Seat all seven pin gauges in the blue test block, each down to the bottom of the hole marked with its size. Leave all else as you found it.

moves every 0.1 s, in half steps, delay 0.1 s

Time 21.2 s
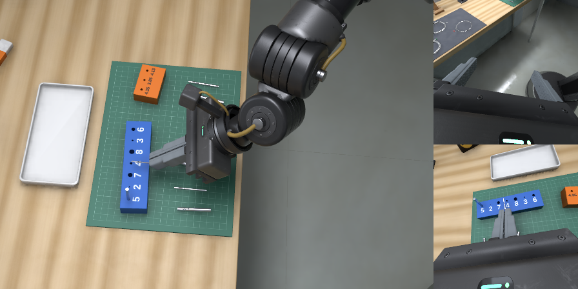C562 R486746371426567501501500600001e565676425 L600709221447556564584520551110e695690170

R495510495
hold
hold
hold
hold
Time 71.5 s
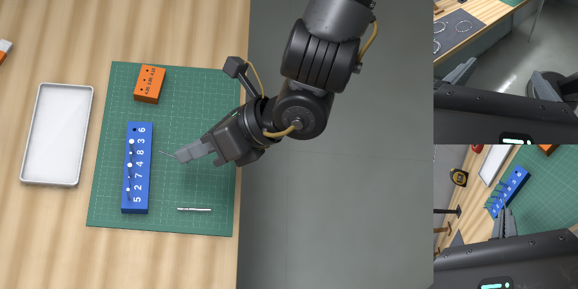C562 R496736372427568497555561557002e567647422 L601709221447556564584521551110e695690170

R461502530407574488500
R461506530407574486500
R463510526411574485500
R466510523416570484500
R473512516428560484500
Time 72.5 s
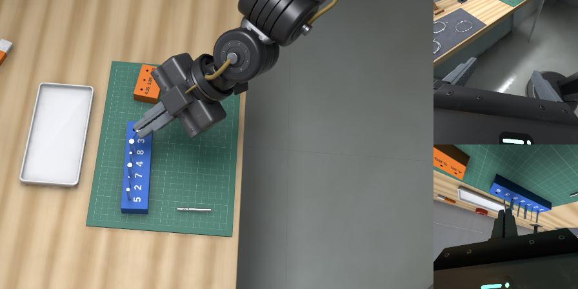C562 R482740381432571483553532421002e570657428 L600709221447556564584521551110e695690170

hold
hold
R500500500502500500500
R500502500
R500504500502500500500
R500504500
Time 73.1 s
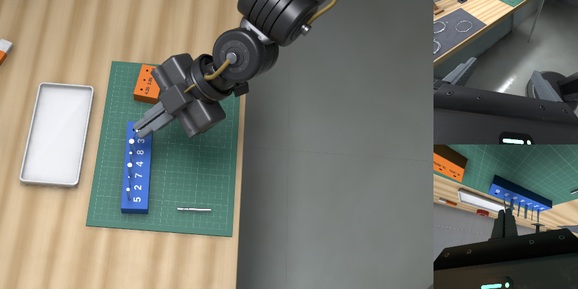C562 R482740381432571483552531421002e570657428 L600709221447556564584521551110e695690170

R500504500
hold
R500502498
hold
R502502498
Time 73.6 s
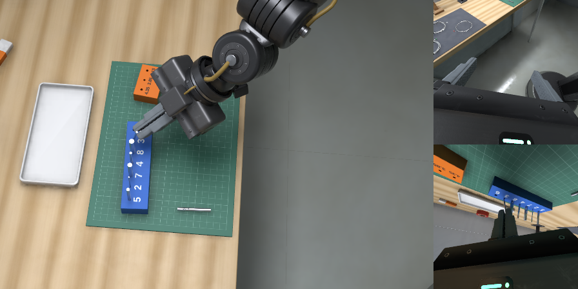C562 R482740381432571483552532421002e570658428 L600709221447556564584521551110e695690170

R502502498498500500500
R500500502491500494500
R497498504482500487500
R497496508476500484500
R497498508474500484500
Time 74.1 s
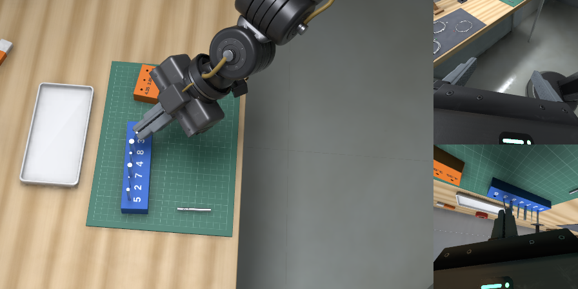C562 R482740382436573478554522419002e571657429 L600709221447556564584521551110e695690170

R495500507474500484500
R495500507476500484500
R497500506485500491500
R497502504494500497500
R500502500
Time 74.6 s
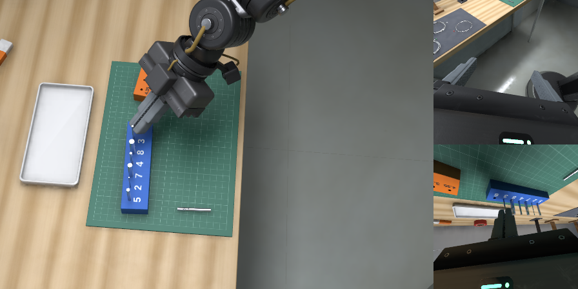C562 R481741383444575464555501417002e571658429 L600709221447556564584521551110e695690170

hold
hold
R500504500
R500506500
R500510502
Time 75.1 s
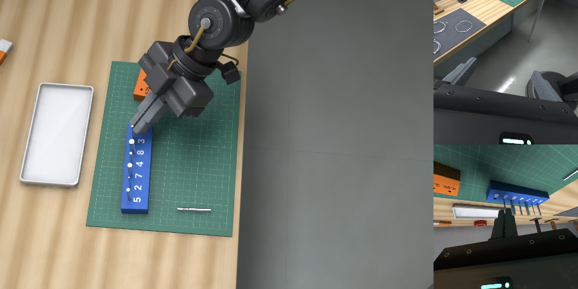C562 R481741383444575464555501417002e571658429 L600709221447556564584521551110e695690170

R500510502
R500510500
R500508500
R500506500
R500504500500500500510
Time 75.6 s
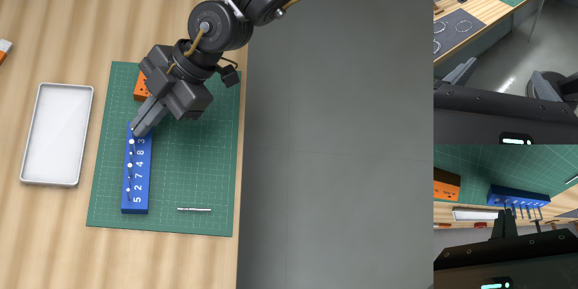C562 R481743383444575464555501417002e570660429 L600709221447556564584521551110e695690170

R500502500500500500508
hold
hold
hold
hold
R504496503
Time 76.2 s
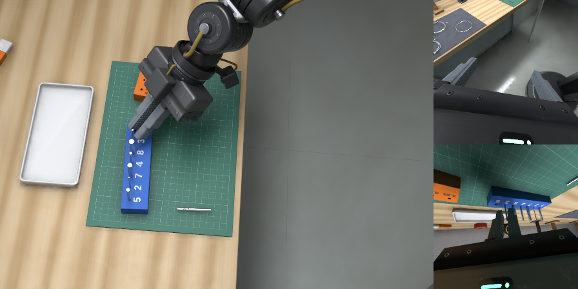C562 R481744383444575464555501417010e570660429 L600709221447556564584521551110e695690170

R508492503
R513486504506494503500
R518482501513488508500
R525482496525474518500
R530484489538462527500
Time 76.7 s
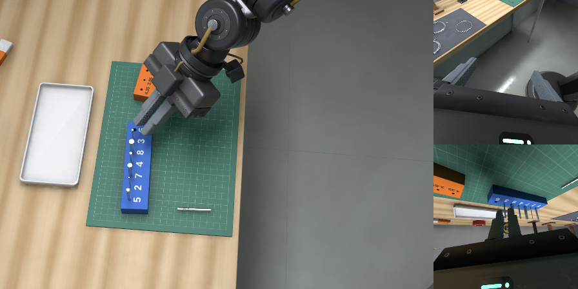C562 R484741384443575466562512422010e572655429 L600709221447556564584521551110e695690170

R534488477555446534500e506456491
R536490467569436538514
R537492462579428540500
R538492458586424541500
R538494454591424538500
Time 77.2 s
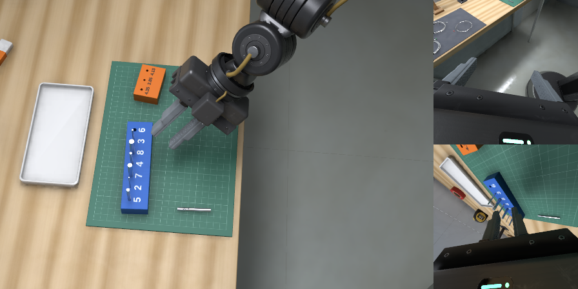C562 R493738376435572476576564488024e572646426 L600709221447556564584521551110e695690170

R539496452594424534500
R541504450597426528500e466506470
R539512450595428524500e457518464
R536516455584438518500e455530464
R529518462571450512500e457536464
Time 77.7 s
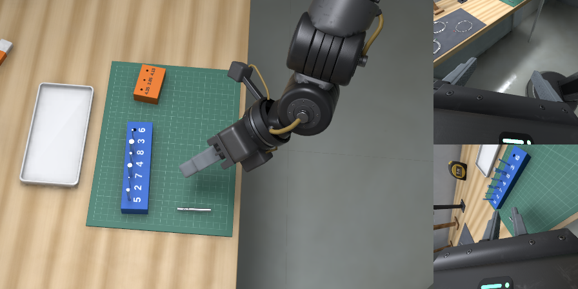C562 R503740364428569491539550577024e564648419 L600709221447556564584521551110e695690170

R526518468565456509500e452522447
R523520469560460508500
R524524467556462505500
R519524471542470503500
R513518480528480501500
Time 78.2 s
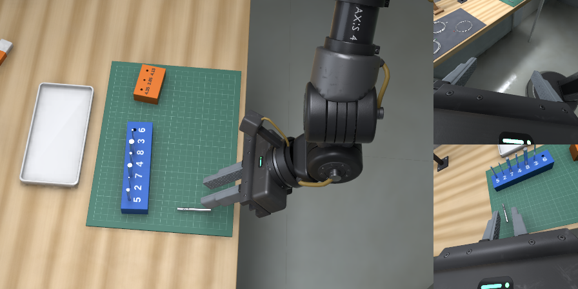C562 R508745356426567500506506600024e550647397 L600709221447556564584521551110e695690170

R507510493
R504504499504498499500
R502500500
hold
hold
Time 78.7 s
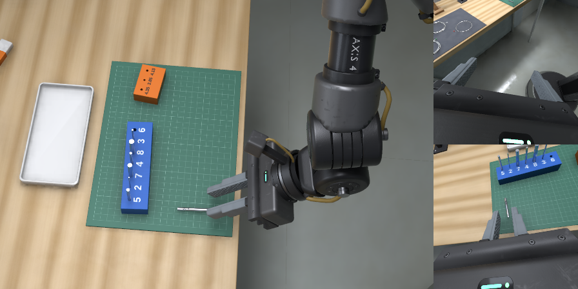C562 R509746355426567501502500600024e548646391 L600709221447556564584521551110e695690170

hold
R495506503500500500493
R493512503
R489520502500500500493
R488524502
